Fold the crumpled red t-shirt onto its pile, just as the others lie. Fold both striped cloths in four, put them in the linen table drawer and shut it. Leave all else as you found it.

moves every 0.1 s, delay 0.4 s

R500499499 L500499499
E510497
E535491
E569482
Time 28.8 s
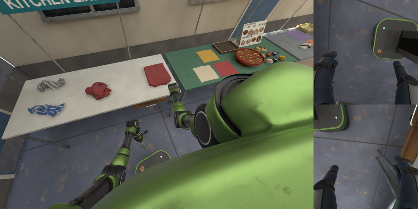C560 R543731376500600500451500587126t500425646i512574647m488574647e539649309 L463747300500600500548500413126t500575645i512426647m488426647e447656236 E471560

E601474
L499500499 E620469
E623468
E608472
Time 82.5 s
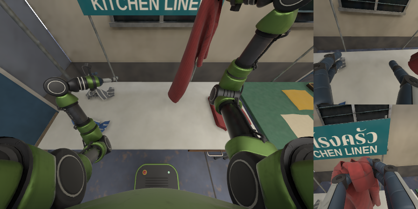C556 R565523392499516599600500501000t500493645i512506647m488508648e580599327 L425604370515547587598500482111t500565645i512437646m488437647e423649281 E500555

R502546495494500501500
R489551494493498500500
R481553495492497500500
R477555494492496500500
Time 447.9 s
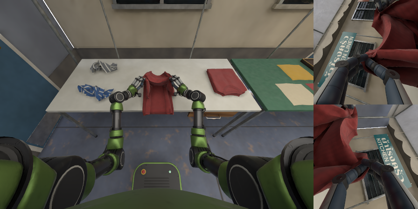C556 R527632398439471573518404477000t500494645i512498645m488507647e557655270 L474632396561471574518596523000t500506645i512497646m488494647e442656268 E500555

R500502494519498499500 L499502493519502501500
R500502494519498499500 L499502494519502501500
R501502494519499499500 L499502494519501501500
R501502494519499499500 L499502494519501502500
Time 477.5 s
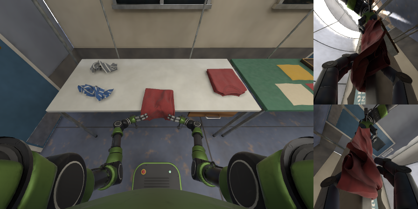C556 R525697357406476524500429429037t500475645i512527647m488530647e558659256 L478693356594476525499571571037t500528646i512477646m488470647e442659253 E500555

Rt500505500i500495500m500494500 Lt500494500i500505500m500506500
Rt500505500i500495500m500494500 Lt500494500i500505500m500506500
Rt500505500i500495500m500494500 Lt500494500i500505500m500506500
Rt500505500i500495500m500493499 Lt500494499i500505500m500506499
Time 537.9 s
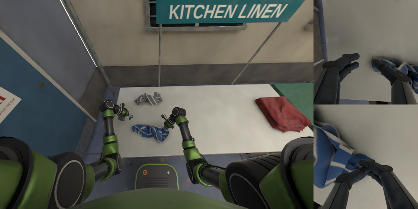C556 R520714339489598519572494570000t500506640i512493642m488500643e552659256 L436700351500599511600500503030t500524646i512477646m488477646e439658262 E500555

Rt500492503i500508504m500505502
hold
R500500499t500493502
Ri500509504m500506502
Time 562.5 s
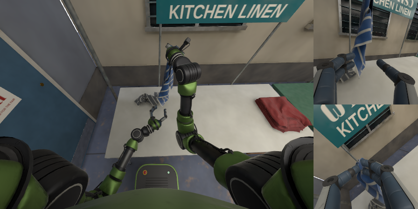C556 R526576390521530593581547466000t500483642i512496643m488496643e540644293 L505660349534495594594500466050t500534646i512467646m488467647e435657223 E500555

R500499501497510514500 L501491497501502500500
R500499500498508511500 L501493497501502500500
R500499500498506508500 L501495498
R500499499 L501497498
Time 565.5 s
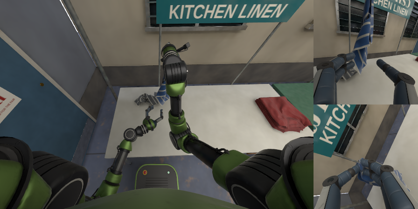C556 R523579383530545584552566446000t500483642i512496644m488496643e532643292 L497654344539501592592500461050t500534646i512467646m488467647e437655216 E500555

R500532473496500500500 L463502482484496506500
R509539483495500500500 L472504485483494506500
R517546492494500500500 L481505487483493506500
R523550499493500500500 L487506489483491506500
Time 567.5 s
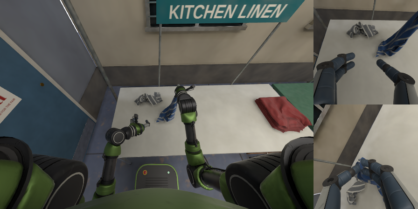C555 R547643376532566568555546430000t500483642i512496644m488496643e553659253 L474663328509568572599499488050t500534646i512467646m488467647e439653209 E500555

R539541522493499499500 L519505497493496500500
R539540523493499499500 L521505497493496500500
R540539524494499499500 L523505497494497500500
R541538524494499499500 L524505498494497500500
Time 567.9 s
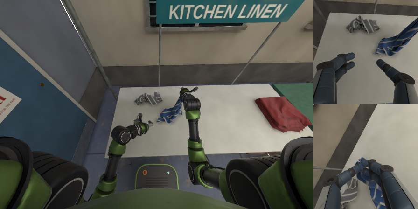C556 R559658383533571562556539427000t500483642i512496644m488496643e554659255 L479665327505574567600500493050t500534646i512467646m488467647e435654214 E500555

R541538524494498499500 L524505498494497500500
R541537525494498499500 L524505498494497500500
R541538525495498499500 L524505497494497500500
R541537524495498499500 L524505497494497500500
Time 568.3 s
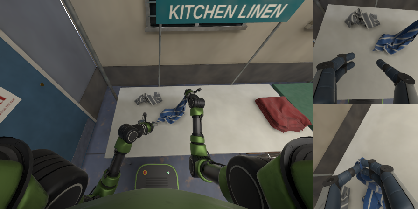C556 R571671390533575557557532424000t500483642i512496644m488496643e556658262 L485667327502579561600500497050t500534646i512467646m488467647e433656220 E500555

R538534522495498499500 L522504497494497500500
R533530519495499499500 L520503498495498500500
R525523515 L515503498
R518516510497500500500 L511502498498499499500
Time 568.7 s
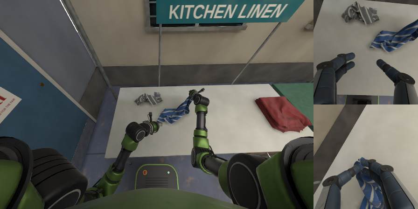C556 R584684398533578553558527423000t500483642i512496644m488496643e560655271 L493669326500583556600500500050t500534646i512467646m488467647e434658227 E500555

R510509505
hold
hold
hold
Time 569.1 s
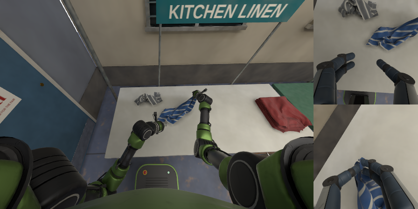C556 R595694405533581549560522423000t500483642i512496644m488496643e564651280 L499671325498586551600500503050t500534646i512467646m488467647e436659233 E500555

hold
hold
hold
R498498500
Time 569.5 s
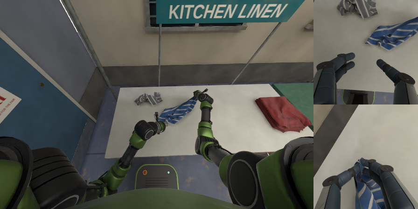C556 R598697406533582548560521423000t500483642i512496644m488496643e566650283 L501671325498586550600500504050t500534646i512467646m488467647e437659234 E500555

L499500499
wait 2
L499499499
L499499499
hold
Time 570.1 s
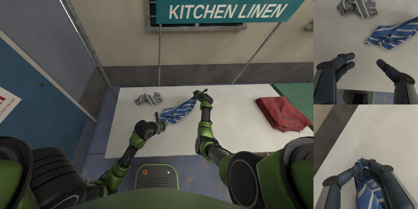C556 R597697406533582548560521423000t500483642i512496644m488496643e566650283 L501671325498586550600500504050t500534646i512467646m488467647e437659234 E500555

L499500499
L499502501501501500500
L499505503502503500500
L498511507504506499500
L497517511507508498500
L497523516509511497500
L497527518511514497500
L496529521512515497500
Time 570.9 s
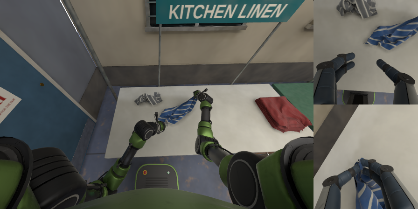C556 R597697406533582548560521423000t500483642i512496644m488496643e566650283 L501672326499586551600500503050t500534646i512467646m488467647e436659233 E500555

L496530521513515496500
L495531522513515496500
L496531522513515496500
L496531522513516496500
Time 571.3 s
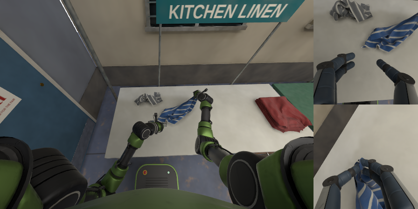C556 R597696406533582548560521423000t500483642i512496644m488496643e566650283 L500678330507581558600498492050t500534646i512467646m488467647e435658230 E500555

L496530522513516497500
L495531522513516497500
L496530522513515497500
L496527521512514496500
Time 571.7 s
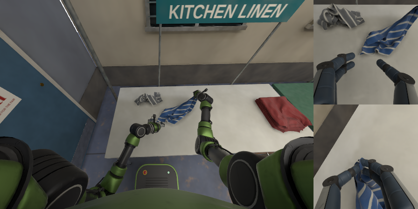C556 R597697406533582548560521423000t500483642i512496644m488496643e566650283 L500688338520573566597496475050t500534646i512467646m488467647e437658227 E500555

L497524518510512497500
L497518514508510497500
L498513510506507498500
hold
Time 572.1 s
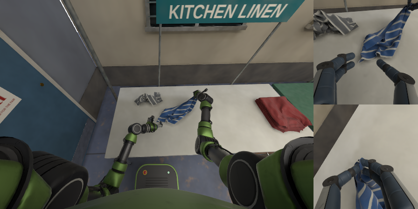C556 R597696406533582548560521423000t500483642i512496644m488496643e566650283 L499698345534562570591498458050t500534646i512467646m488467647e440659230 E500555

L499503502
hold
hold
hold
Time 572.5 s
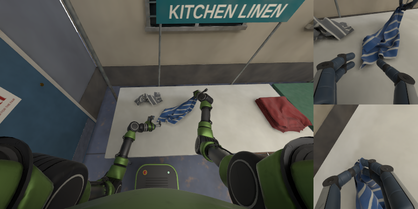C556 R597697406533582548560521423000t500483642i512496644m488496643e566650283 L498704350545554571585499447050t500534646i512467646m488467647e442659236 E500555

L500500500501501502500t500496500i500504500m500504500
L501500501502503503500t500495500i500505500m500505500
L503501502503505506500t500495500i500505500m500505500
L505501504504507508500t500495500i500505500m500505500
L506501506505510511500t500495500i500505500m500505500
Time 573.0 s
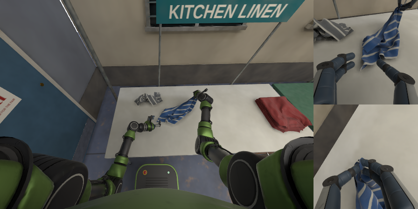C556 R597697406533582548560521423000t500483642i512496644m488496643e566650283 L498705351546553571584500446050t500534646i512467646m488467647e443659237 E500555

L507501507506512513500t500492498i500505499m500505499
L508501508507513515500t500498500i500502500m500502500
L508502508507513515500
L508501509508513516500
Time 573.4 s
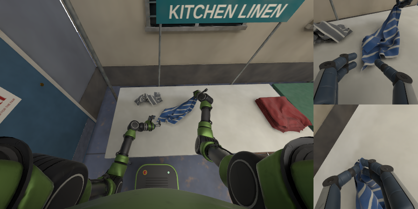C556 R597697406533582548560521423000t500483642i512496644m488496643e566650283 L499706352546553571582505442039t500529646i512472647m488472647e443660239 E500555

L508502508507513516500
L509501509507513516500
L509502508507513515500
L509501509507513515500
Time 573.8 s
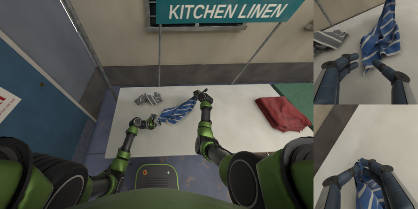C556 R597697406533582548560521423000t500483642i512496644m488496643e566650283 L502706355548555569571522433031t500524645i512476646m488476646e444660244 E500555

L508502508507513515500
L508501508507513515500
L508502508508513516500
L509501509508513516500
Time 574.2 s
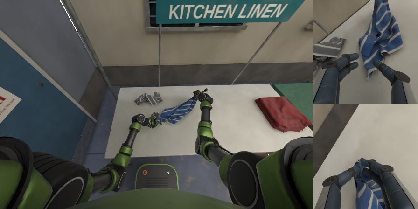C556 R597696406533582548560521423000t500483642i512496644m488496643e566650283 L505707357548558566556538426032t500525646i512476646m488476646e446659250 E500555

L509502508507513515500
L508501509507513515500
L508502508507513515500
L508503508506511513500
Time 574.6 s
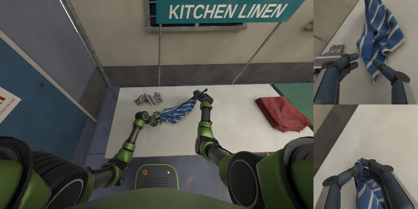C556 R597697406533582548560521423000t500483642i512496644m488496643e566650283 L507708360547560564538552423032t500525646i512476646m488476646e448659255 E500555

L507506506505509511500
L507508506504506508500
L505512505502504505500
L505513505
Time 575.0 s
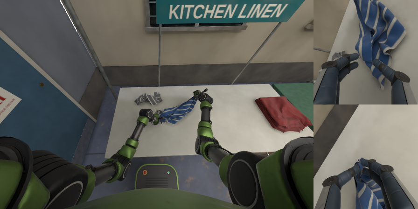C556 R597697406533582548560521423000t500483642i512496644m488496643e566650283 L510709363546563563517563424032t500525646i512476646m488476646e450658261 E500555

L504514504
L504514503
L503513503
L502509502501500500500
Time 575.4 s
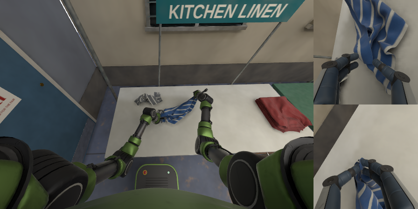C556 R597697406533582548560521423000t500483642i512496644m488496643e566650283 L512712365545565562504568427032t500525646i512476646m488476646e453657264 E500555

L501507501
hold
hold
hold
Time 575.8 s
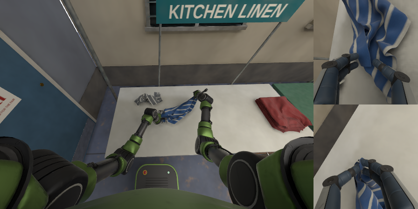C556 R597697406533582548560521423000t500483642i512496644m488496643e566650283 L514716367545565562503568426032t500525646i512476646m488476646e454656267 E500555

hold
L500500501
L501500503
L502500505
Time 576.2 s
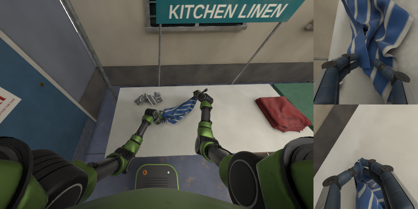C556 R597697406533582548560521423000t500483642i512496644m488496643e566650283 L514718367545565562503568427032t500525646i512476646m488476646e454656267 E500555

L503501506
L503501506
L503500507
L502500507t500501500
L501500507
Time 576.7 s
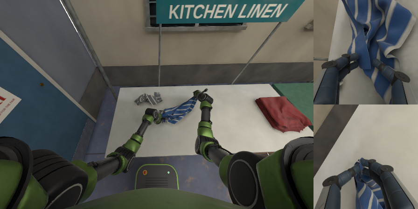C556 R597697406533582548560521423000t500483642i512496644m488496643e566650283 L515718368544565562503568427032t500525646i512476646m488476646e455655268 E500555

L500500508
L500500508
L500500508
L500500507t500502500
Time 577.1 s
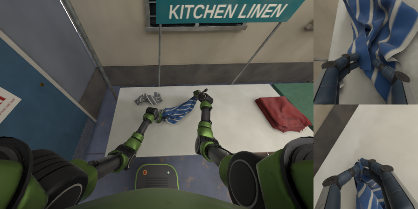C556 R597697406533582548560521423000t500483642i512496644m488496643e566650283 L516719371545565562503568427031t500524645i512476646m488476646e456654271 E500555

L500499507
L500499506
hold
L500500502t500502501
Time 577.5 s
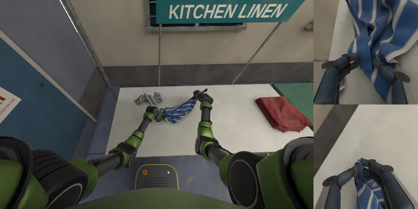C556 R597697406533582548560521423000t500483642i512496644m488496643e566650283 L516719374545565562503568427031t500524645i512476646m488476646e457653274 E500555

hold
hold
R499499499
hold
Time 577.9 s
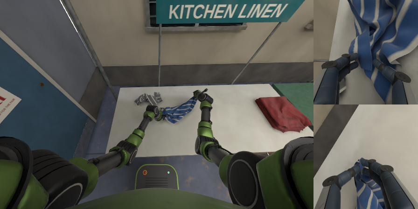C556 R597697406533582548560521423000t500483642i512496644m488496643e566650283 L516719375545565562503568427032t500525645i512476646m488476646e458653276 E500555

Lt500497500i500504500m500504500
L499501498t500496500i500505500m500505500
L499501497t500496500m500505500
L499502496t500496500i500505500m500505500
L500502496t500496500i500505500m500505500
L500502496t500496500i500505500m500505500
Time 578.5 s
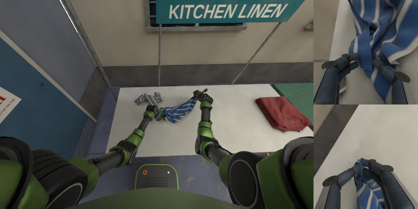C556 R597697406533582548560521423000t500483642i512496644m488496643e566650283 L516719376545565562503568427030t500524645i512477646m488477646e458652276 E500555

L500502496t500496500i500505500m500505500
L499502496t500496500i500505500m500505500
L499502496t500496500i500505500m500505500
L499502496t500496500i500505500m500505500
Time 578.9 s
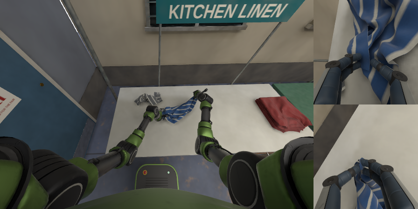C556 R597697406533582548560521423000t500483642i512496644m488496643e566650283 L516720375544565562503568427019t500519645i512483646m488483647e458653275 E500555

L500502496t500496500i500505500m500505500
Lt500496500i500505500m500505500
Lt500496500i500505500m500505500
Lt500496500i500505500m500506500
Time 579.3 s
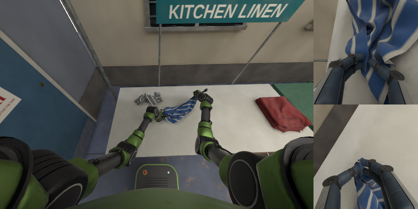C556 R597697406533582548560521423000t500483642i512496644m488496643e566650283 L516721374544565562503568427008t500514645i512488647m488489647e457653275 E500555

Lt500495500i500506500m500507499
Lt500494499i500506499
Lt500492497i500507497m500509496
L499500499t500479489i500517491m500520490
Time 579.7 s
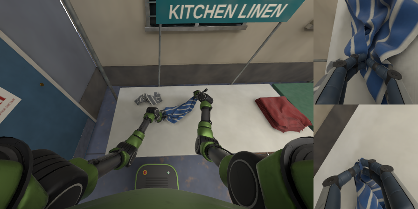C556 R597697406533582548560521423000t500483642i512496644m488496643e566650283 L516721373544565562503568427000t500510646i512493647m488492647e457653274 E500555

Lt500469480i500525485m500528484
Lt500466477i500528483m500531482
hold
Lt500473481i500523486m500525485
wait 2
R499498499501499499500 L499499498t500474481i500522486m500524485
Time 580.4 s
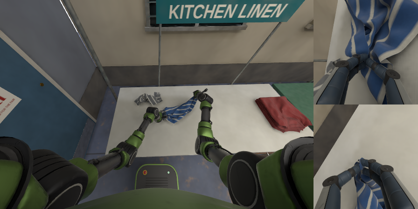C556 R597697406533582548560521423000t500483642i512496644m488496643e566650283 L516721373544565562503568427000t500503644i512500646m488499646e457653274 E500555

L499497496t500487490i500509493m500511492
R499498499500498499500 L498495494t500514500i500483501m500484500
R499497499500498499500 L498492492t500530502i500464501m500471501
R499496499500497499500 L497489490500500499500t500530504m500466502
R499494498501496499500 L497488487499499499500t500525502i500476501m500475501
R498492498501495499500 L496488485497498497500t500518501i500489500
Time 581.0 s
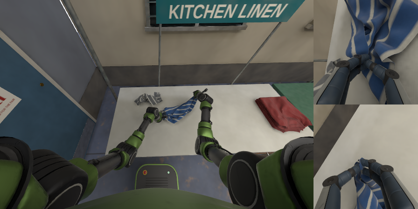C556 R597696406533581548561521423000t500483642i512496644m488496643e565650282 L516721373544565562503568427000t500503643i512499645m488498645e457653274 E500555

R497488497502494498500 L495487484496496494500t500515500
R495485496503493497500 L494486483493494491500t500511500
R494482495504492497500 L493484483492492488500
R493479494505491497500 L493484482490491486500t500498500
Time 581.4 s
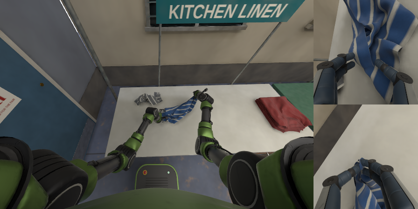C556 R597695406532581550563521425000t500483642i512496644m488496643e566650282 L516718370545565562504568427050t500532645i512465647m488466647e456655271 E500555

R492477494505490497500 L493484482489490484500t500495500
R492477494505490496500 L493484482489490484500
R492477494505490496500 L493484482489490484500t500497500
R492477495505490496500 L493484481489489484500
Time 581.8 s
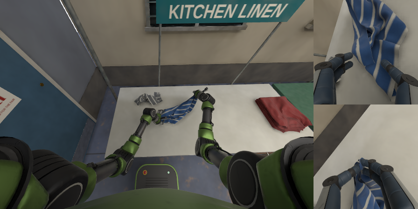C556 R596691405530578554570521431000t500483642i512496644m488496643e566651280 L514713365547565560515561422065t500545646i512462647m488463647e453656266 E500555

R492477495505490496500 L493484481489489484500
R492477494505490497500 L493484481489489484500
R493477494505490497500 L493484481488490484500
R493477494506490497500 L493484482488490484500
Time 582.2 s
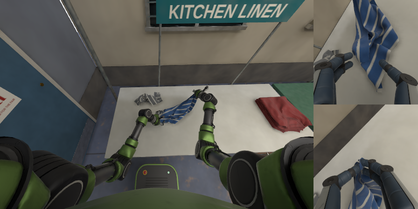C556 R593684404527574562577522440000t500483642i512496644m488496643e565652277 L512708359551564558533547418060t500540646i512462647m488463647e450658261 E500555

R493477495506490496500 L493484482489490484500
R492477494505490496500 L493484481489489484500
R491475494505490496500 L493484481490489484500
R490473493506489495500 L495484480493490485500
